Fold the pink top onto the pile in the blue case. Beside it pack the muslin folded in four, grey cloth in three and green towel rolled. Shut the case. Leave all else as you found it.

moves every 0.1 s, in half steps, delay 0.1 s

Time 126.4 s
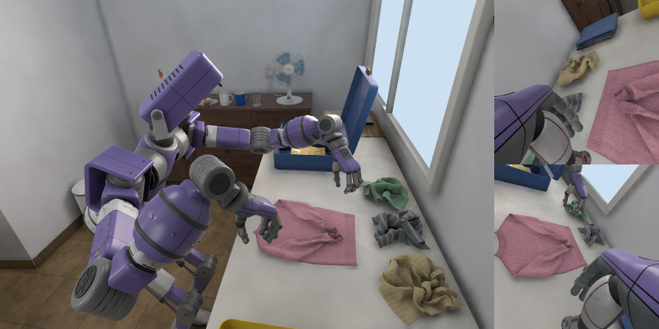C529 R495618374492600496588509546031t515524625i521570625m504570625r488570621e426612336 L572644454500600500454500589028t515475624i521431625m504432625r488431621e504622510

R500544500e515562505 L500544500e502560486
R498532499e518552503 L500530500e504550489
Re520540504 L500514500e505536489
Le502518492
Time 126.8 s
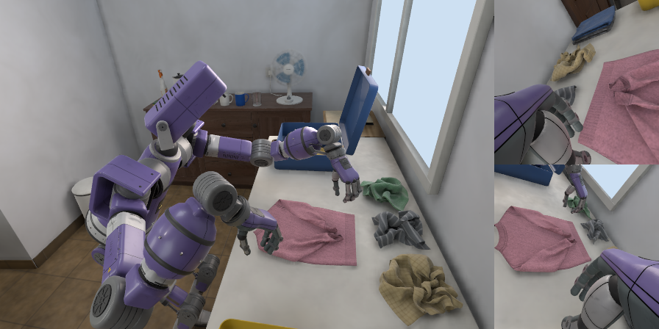C529 R495626374492600496588509546031t515524625i521570625m504570625r488570621e430624337 L572651454500600500454500589028t515475624i521431625m504432625r488431621e505633508

R499498502
hold
hold
R508502521500496500500t500502500r500499500 Lm500501500
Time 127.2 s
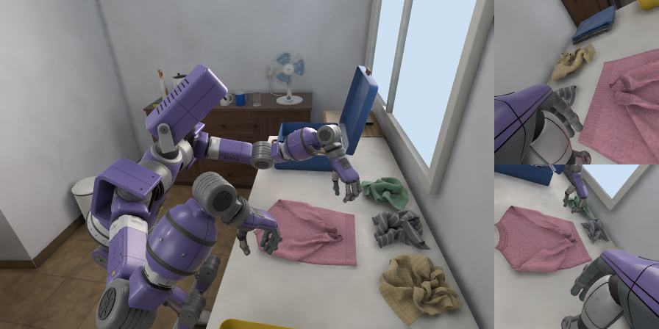C529 R495625374492600496588509546031t515524625i521570625m504570625r488570621e430624337 L572650454500600500454500589028t515475624i521431625m504432625r488431621e505633507

R515502547501492498500t500504499r500498500 L501502498501502498500t500496500i500504500m500505500r500504500
R522502572501488498500t500511498i500496500m500498500e549502517 L503500499501504498500
R525502581503486499500t500501500i500500501m500500501e552494520 L503500497499506497500t500496500i500505500m500504500r500504500
R527504588503484499500t500507499i500497500m500498500e561496527 L504500495499506497500t500499500i500501500m500501500r500503500
